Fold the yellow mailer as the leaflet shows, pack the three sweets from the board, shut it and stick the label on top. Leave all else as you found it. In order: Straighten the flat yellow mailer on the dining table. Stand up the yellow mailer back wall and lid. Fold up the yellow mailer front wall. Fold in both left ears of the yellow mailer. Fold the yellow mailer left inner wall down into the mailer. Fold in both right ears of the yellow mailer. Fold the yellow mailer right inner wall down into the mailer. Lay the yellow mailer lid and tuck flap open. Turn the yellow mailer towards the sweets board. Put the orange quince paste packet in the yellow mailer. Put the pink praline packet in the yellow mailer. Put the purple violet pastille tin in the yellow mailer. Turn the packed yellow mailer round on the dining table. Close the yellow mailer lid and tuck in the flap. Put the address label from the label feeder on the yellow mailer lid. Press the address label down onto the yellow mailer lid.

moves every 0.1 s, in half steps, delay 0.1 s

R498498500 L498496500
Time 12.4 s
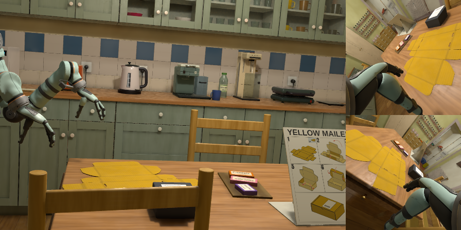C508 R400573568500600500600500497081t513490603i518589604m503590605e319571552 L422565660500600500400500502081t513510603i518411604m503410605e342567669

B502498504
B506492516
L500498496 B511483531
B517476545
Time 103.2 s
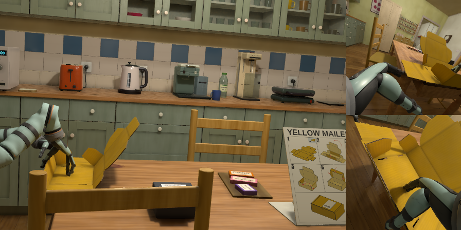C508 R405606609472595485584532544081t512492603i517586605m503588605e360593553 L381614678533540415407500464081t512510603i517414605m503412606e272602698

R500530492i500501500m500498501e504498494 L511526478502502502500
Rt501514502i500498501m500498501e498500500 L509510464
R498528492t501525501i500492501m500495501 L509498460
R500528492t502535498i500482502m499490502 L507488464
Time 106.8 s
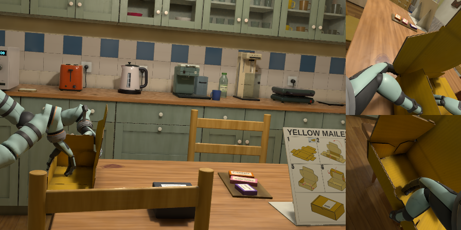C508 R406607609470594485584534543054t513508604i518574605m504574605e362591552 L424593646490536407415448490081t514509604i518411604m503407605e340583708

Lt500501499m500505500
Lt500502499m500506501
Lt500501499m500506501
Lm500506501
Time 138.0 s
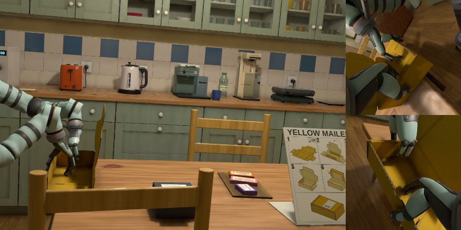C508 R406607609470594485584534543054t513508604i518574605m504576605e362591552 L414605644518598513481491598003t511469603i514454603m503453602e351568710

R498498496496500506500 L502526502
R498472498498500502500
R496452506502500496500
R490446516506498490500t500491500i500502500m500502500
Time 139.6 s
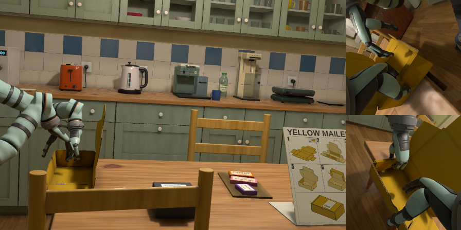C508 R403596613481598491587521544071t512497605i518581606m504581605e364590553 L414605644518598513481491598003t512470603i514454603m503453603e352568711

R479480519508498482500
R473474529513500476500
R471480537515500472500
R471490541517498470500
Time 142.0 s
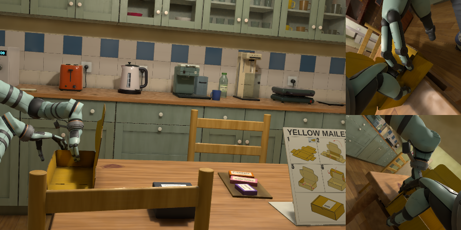C508 R393600639538590520580457542076t513497605i518581606m503591604e358595549 L414606644518598513481490598004t512470603i514454603m503453603e352568710

Rm500478502
R502512498m500477502
Rm500476501
Rm501474501 Lt504472486m501507496
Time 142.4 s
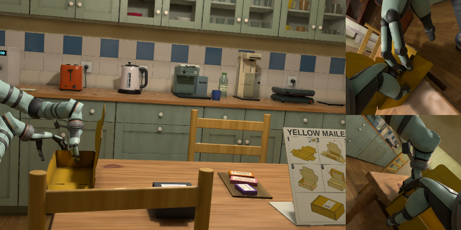C508 R393600639539590520579456542076t513497605i518581606m503590605e358595549 L414606644518598513481490598004t512470603i514454603m503453603e352568710

Rm501473500
Rt500501500i500499500m500488501 L498508500
Rm500492501 L498516500
R500514498t500502500i500499500m500493501 L498524500
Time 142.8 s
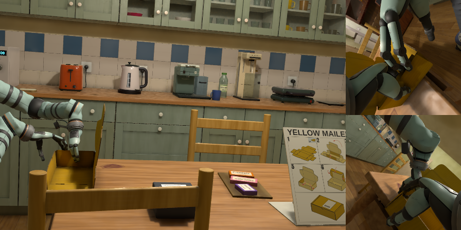C508 R393600638539590520580457542075t513498605i518580606m503590604e358594549 L414606644518597513481491598003t511469603i514454603m503453603e351568710

R502514498 L500530500t505471486i503514494m501506498
Rm501492502 L500534500
R504512500m501495502 L500534500
Rt500507500i499496500m501493502
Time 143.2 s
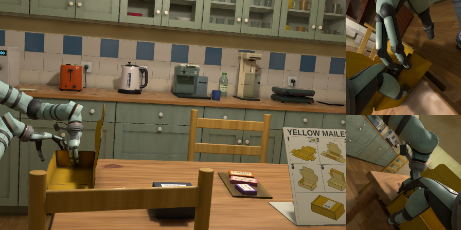C508 R393600638538590520580457542074t513499605i518580606m503592603e358595549 L414608644519597513481491598003t511470604i522455603m504454602e351569710

Rt501519501i499488501m500488503 Lt506470485i494511495
Rt501531497i499480500m500483502
Rt501527496i499480499m501481502
Rt499484499i499507499m501485502 Li497513494
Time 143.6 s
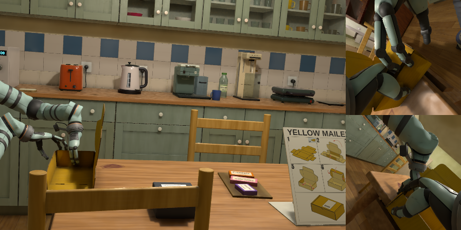C508 R393600639539590520580457542047t513521605i519570606m502591603e358595549 L414608644519597513481491598003t510470604i519455603m504454602e351570710

Rt499474501i499513499m502484502
Ri498515498m502482502
Ri498510498m502479502
R502508500496500510500t500493499i499509498m501480502 L500522502500502504500
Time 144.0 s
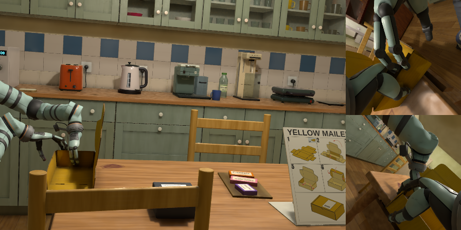C508 R393600638539590520580457542072t512502605i518582605m503591603e358595549 L414608644519597513481491598003t510470604i521455603m504454602e351570710

R502502500492500518500t500490499m501485504 L500520502500502510500
R502498500489498524500t500490498i501503500m501486504 L500520502500500514500
R502498500487498528500t500493499i501502500m501487504 L500520502498500514500
R502498500485500530500i501500501e509492534 L500520502498502514500
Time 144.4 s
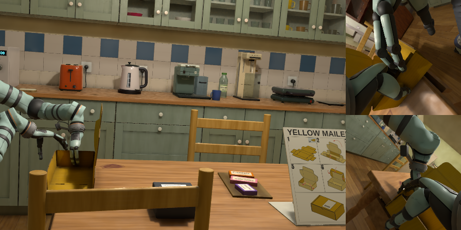C508 R393599638530594516583466544081t512492604i517589604m503590605e358594551 L414608644513599512481491598003t510470604i521455603m504454602e352569709

R502500500483500532500e521482531 L500520502498502514500
R502502502483498532500m501486503e525476527 L500520502498500512500
R502502502485498530500e527472523
R502504500485500530500e527470519 L498520500
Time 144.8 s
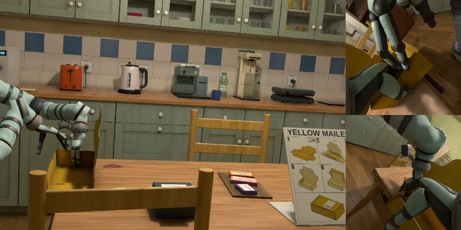C508 R392596638512599506587486547081t512489603i518589604m503590605e362591558 L414608644505599510482491598003t510470604i521454603m504454602e354568707

R502508500485500530500e530466517 L498520500502502502500
R502510500487500526500e526470511
R500516500489498522500e518478504
R500520500494498518500e514486500
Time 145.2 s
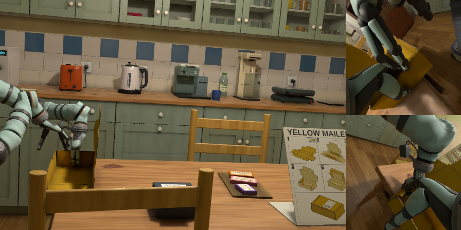C508 R393594638499600499588501547081t512489603i518589604m503590605e369583561 L414608644505599510482491598003t511470604i521454603m504454602e354568707

R498524498e510490494
R498526498496500512500m502485503e506496494
R498526498m502485504
hold
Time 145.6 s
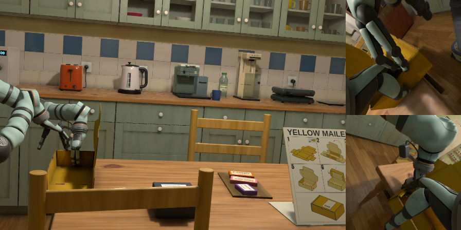C508 R393594638498600498588502547081t512489603i518589604m503590605e372580560 L414608644505599510482491598003t511470604i521455603m504454602e354568707

hold
L498510500t505473488i496511495m500504499
L498504500t504480492i497508496m500502499
L498504500t501493498i499503499m500501499
Lt500501500i502500500m500500499
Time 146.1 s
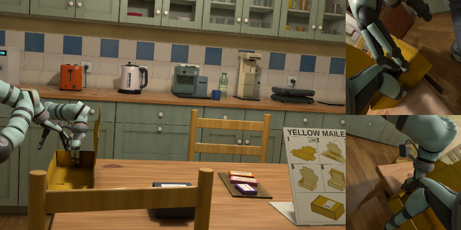C508 R393594638498600498588502547081t512489603i518589604m504589605e372580560 L414608644505599510482491598004t510470604i519454603m504453603e354568707

Lt500501500i502500500m500499500
Lt501502500i501499500
L500502500i501499500m500499501
Lm500499500
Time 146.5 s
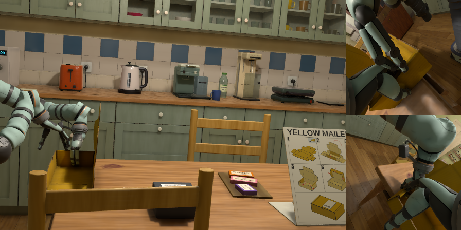C508 R393594638498600498588502547081t512489603i518589604m504589605e372580560 L414609644504599510483490598008t510473604i521452604m504452603e354568708

Rm501487504
Lm500500499
Lm500501500
hold
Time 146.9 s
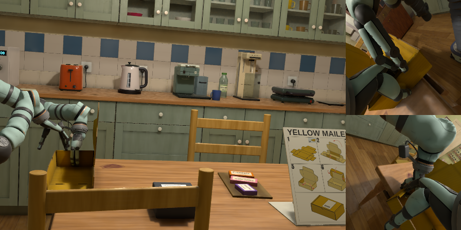C508 R393594638498600498588502547081t512489603i518589604m504588606e372580560 L414609644504599510483490598009t511474604i522452604m504452602e354568707

Rm500489503
Rm500490503
Rm500493503
Rm499498503
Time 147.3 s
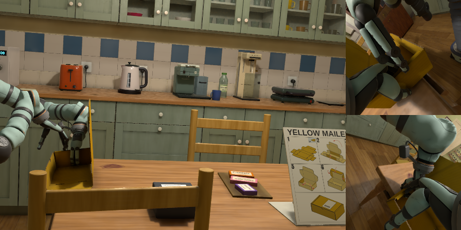C508 R393594639498600498588503547081t512489603i518589604m505579606e372580560 L414609644504599510483491598009t511474604i522452604m504452603e354568707

Rm498503503
Rm498506502 L500502502
Rm498509502
Rm497511501
Rm497514501
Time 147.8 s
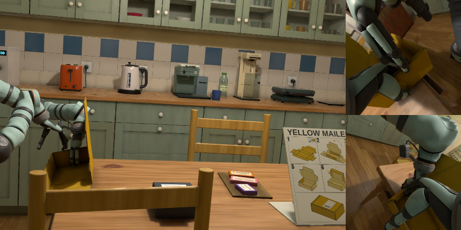C508 R392594639497600498588504547081t512490603i518589604m505578606e372580560 L414608644505599510483491598009t511474604i522452604m504452602e354568708

Rm496515501
Rm496516500
Rm496516500 Li499500499
Rm497508500
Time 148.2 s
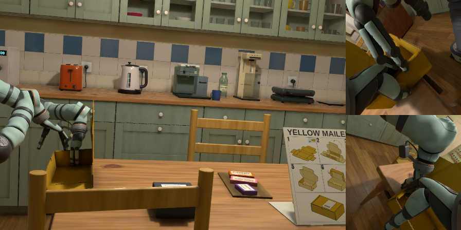C508 R393594638497600498588503547081t512490603i518589604m503591605e372580560 L414609644504599510483490598009t511474604i522451604m504452603e354568708

Rm498506501
hold
R504520498m498504501
R504506498496500510500
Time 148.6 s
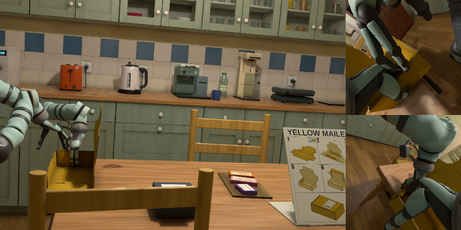C508 R392594638498600499588503547081t512489603i518589604m503593605e372580560 L413609644504599510483490598009t511474604i521451603m504452603e354568708

R502492498496500508500m498503501 Li501501501
R500480498498500504500
R500470490m501497500 Li500501500
R507474470496500508500m502494499
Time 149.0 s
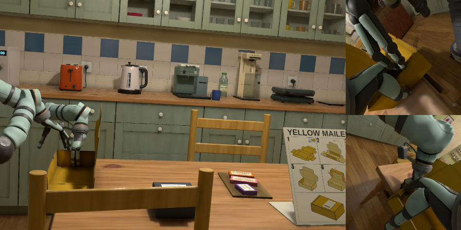C508 R393592638496600498588504547081t512489603i518589604m501596606e372579561 L415609644504599510483491598009t511474604i522452604m504452603e354568708

R519484451494498512500
R532492431492498518500
R540498417489496520500
R542508413490494518500 Lt500499499
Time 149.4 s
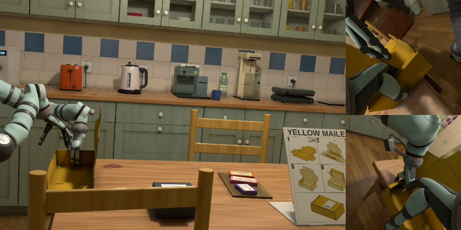C508 R397588628488599494587514548081t512489603i518589604m503590605e375576554 L414609644504599510483491598009t511474604i521452603m504452603e354568708

R540518413490492516500e493504446
R538524417490490514500e485512454
R534522429492490510500
R519514459496494506500
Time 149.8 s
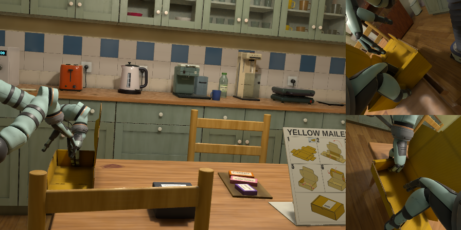C508 R406592609476596485581528551081t512489603i518589604m503590605e374576541 L414609644504599510483491598009t511474603i521452603m504452603e354567708

R504504486 Lt500498500
Lt502502501i498496501m499495502
Lt502498500i497497501m499497502
R498498500 Lt502494499i497500500
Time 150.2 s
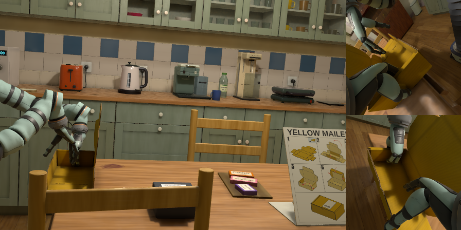C508 R409594603474595483579531553081t512489603i518589604m503590605e373576538 L414609644504599510483490598010t511474604i521451603m504452603e354567708

Lt501500501i498497501m500498501
R502498490502494498500 L498496500498500496500t500504501i499496501m500496500
R519496459506482494500 L492488502494498488500t500506501i500495501
R534496429510472490500 L488480502492498482500t500505500i500496500m500496500
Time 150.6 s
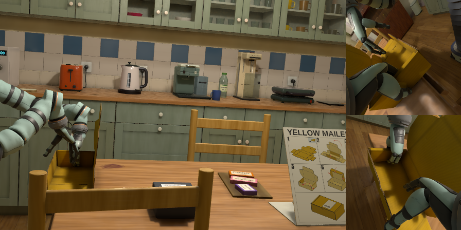C508 R410594602475595483578530555081t512489603i518589604m503590605e373577537 L414609644505599510483491598013t513474604i518448605m503448605e353568708

R536496417512468488500e465526457 L488472502492498482500i500497500
R538498417512468486500e467524463 L492466500492498488500t500503500i500497500m500496500
R540504419512468486500e471520467 L496454500496498494500t500503500i500497500
R544512419512468486500e475518475 L498444498t500504500i500496500m500496500
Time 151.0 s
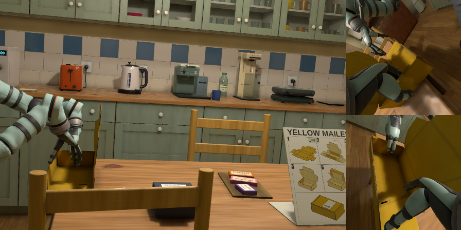C508 R418594586487598487565518574081t512489603i518589604m503590605e366581527 L413603645518598504480499598023t512478604i518443605m503443605e349569713

R548524419514468488500e478514485 L500448494i500496500m500496500
R548532421516468488500e486510494 L502460484500496502500t500503500i500496500
R550534421516470488500e496502498 L507478464498492502500t500504500i500496500m500496500
R552532433514474490500e514490508 L511492446498488504500t500504500
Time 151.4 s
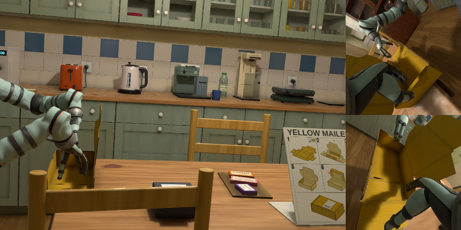C508 R429599568497600498546503589081t512489603i518589604m503590605e361585522 L413593643518598504478500598031t512482604i518439605m503439605e352563714

R557518472508484494500 L516496434496484504500t500505500i500496500m500496500
R558506504 L514500434496484502500
R548500515 L509506446496486502500t501505500i500496500m500495500
R533498519 L507514460498490502500m500497500
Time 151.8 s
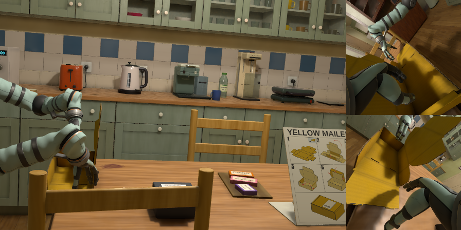C508 R443604560501600506534494594081t512489603i518589604m503590605e367580526 L416592629514599504468501595040t512487604i518434605m503435605e358563705

R519496525 L503526478t500505500i500495500m500495500
R505494532 L498538494t500503500i500497500m500497500
R493496546 L498544502t500505500i500495500m500495500
R489496548 L498544502t500503500i500497500m500497500
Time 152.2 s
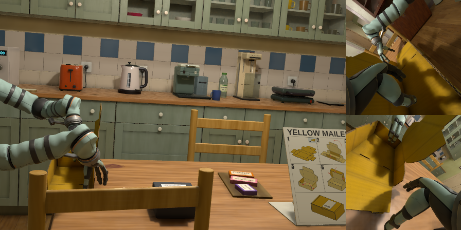C508 R448605565501600505535495594081t512489603i518589604m503590605e371577531 L418599623513599504464501593049t513492604i518430605m503430605e359567700

R491496528 L498542502t500505500i500495500m500495500
L498538500t500503500i500498500m500498500
L498532500t500504500i500497500m500497500
R498496500 L498526500i500497500m500497500
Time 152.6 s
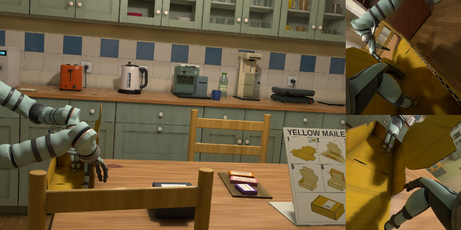C508 R447605572502600505535495594081t512489603i518589604m503590605e371578534 L418609624513599504464501593058t513496604i518425605m503425605e357572698

L498520502t500502500
R492498500 L498526504
R472500497 Lt502502500i501497500
R454500495 L500526504
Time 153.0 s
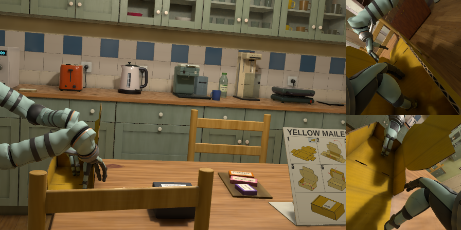C508 R445604571502600505535495594081t512489603i518589604m503590605e370579533 L417610623514599504464502593062t511498604i517425605m503423605e356573697

R446498499 Lt503502501i502496501
R446496507e464532483 Li502495501
R449496519 Lt504502501
R457496531 Li503493499
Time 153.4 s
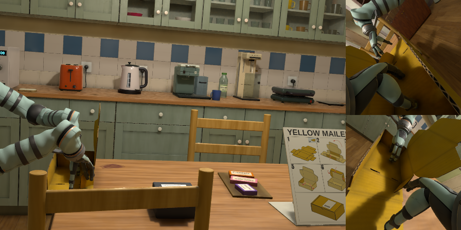C508 R434604571502600505535495594081t512489603i518589604m503590605e362586528 L417610623514599503464502593062t511498605i517426606m503422605e356573697

R467496541 Li503493499
R477498549i501501500 Lt504503500i503492499
R490498556 Lt505503499
R504498556 Li503492499
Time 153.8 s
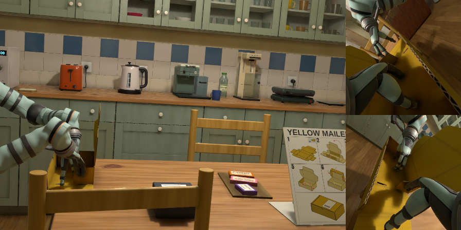C508 R426604580502600505535495594081t512489603i518588604m503590605e359590529 L418610623514599504464502593062t511498605i517425606m503422605e357573697

R517498552 Lt505503500
R523498545m501501500e519494541 Li503492499
R515500524
Lt506503500
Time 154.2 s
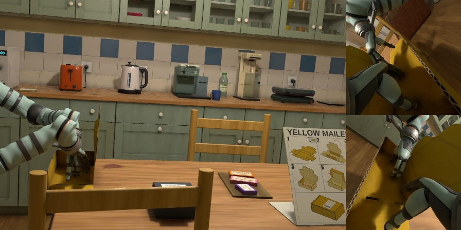C508 R428604591501600505535495594081t512490603i518589604m503589605e362589537 L418610623514599504464501593064t511499604i519421605m503422605e357573697

hold
R494498490 Li501498500
R477500459 Lt507503500i500499500
R464500433
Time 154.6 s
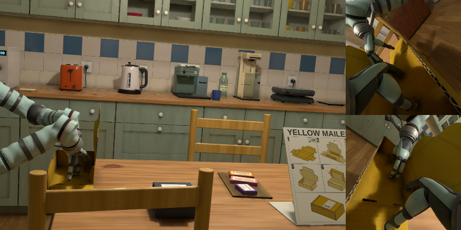C508 R428604591502600505534495594081t512489603i518589604m504590605e362589537 L418610623514599504464501593065t511499604i519419605m503422605e357573697

R458500421 Li500501500
R458502415e454512439 Li500501500
R465500407e454506439 Lt508503500i500501500
R471498405e458498439 Li499502500
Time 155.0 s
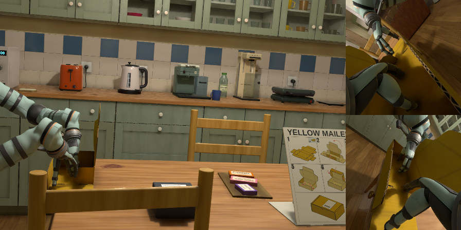C508 R420604574502600505535494594081t512489603i518589604m504590605e353592524 L418610623514599504464501593066t511499604i519419605m503422605e357573697

R474498419 Lt509503501
R472500437 Lt509502501i499503501
R457498461
R445498478 L498526510498498500500i499503501
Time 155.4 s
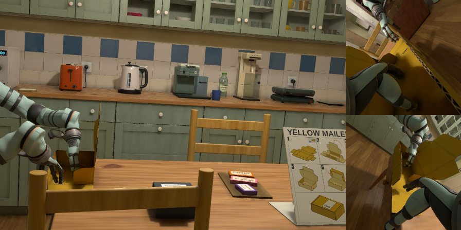C508 R413604556502600505534494594081t512489603i518589604m504590605e344592512 L418610623514599504464501593066t511500605i518420605m503422605e357573697

R442500488e451510479 Lt505500500i499504500m500501500
R448498499e458510489 Lt503493501i500508501m500503501
R463498519 Lt503486501i500512501m500505500
R481498535 Lt503484500i500513501m500505500
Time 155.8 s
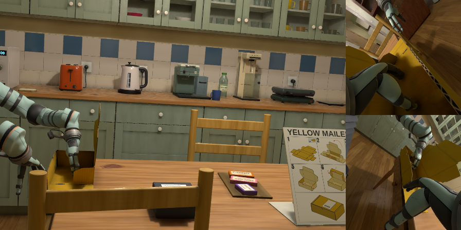C508 R400604553502600505535495594081t512489603i518589604m504590605e333593506 L417610623514599504464501593065t510499605i518420605m503423605e357573697

R495498544 Lt503487501i500512501m500502500
R511500542 Lt503489500i500510501
R531500533 L502526506t503493500i500508500m500498500
R547496527e543500531 Lt503495501i500506501m500497500
